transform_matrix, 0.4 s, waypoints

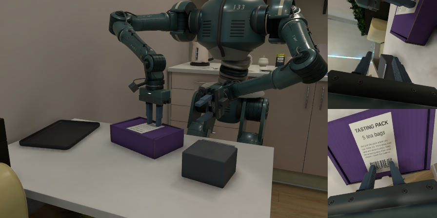R 451 -116 75, 2 0 -100, -19 -98 0, 34. L 414 44 127, 96 -17 -20, -20 4 -98, 50. Base. Camera 1249 403 377, -83 -50 -26, -52 86 1
right matrix: 0.982 -0.188 0.021 0.451 -0.188 -0.982 -0.001 -0.116 0.020 -0.003 -1.000 0.075; gripper: 0.034
left matrix: -0.179 -0.196 0.964 0.414 -0.984 0.038 -0.175 0.044 -0.002 -0.980 -0.200 0.127; gripper: 0.050
base: 0.000 0.000 0.000

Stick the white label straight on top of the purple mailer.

right matrix: 0.982 -0.188 0.013 0.457 -0.188 -0.982 0.004 -0.129 0.012 -0.007 -1.000 0.121; gripper: 0.052
left matrix: -0.179 -0.197 0.964 0.414 -0.984 0.038 -0.175 0.044 -0.002 -0.980 -0.200 0.127
